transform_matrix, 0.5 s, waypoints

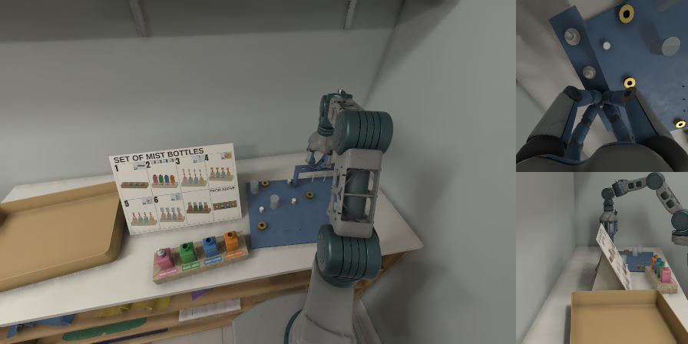R 618 -212 129, 0 0 -100, -32 95 0, 10, tips 0 -14 157, 12 0 157, 0 15 157, -23 0 157. Base. Camera 20 148 719, 71 -13 -70, -18 -98 0
matrix: -0.947 -0.321 -0.003 0.618 -0.321 0.947 -0.001 -0.212 0.004 0.000 -1.000 0.129; gripper: 0.010; thumb: 0.000 -0.014 0.157; index: 0.012 0.000 0.157; middle: 0.000 0.015 0.157; ring: -0.023 0.000 0.157
base: 0.000 0.000 0.000

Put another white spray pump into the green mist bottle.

matrix: -0.947 -0.323 -0.006 0.619 -0.323 0.947 0.001 -0.211 0.005 0.003 -1.000 0.174; gripper: 0.000; thumb: 0.000 -0.006 0.153; index: 0.005 0.000 0.153; middle: 0.000 0.005 0.152; ring: -0.014 0.000 0.153
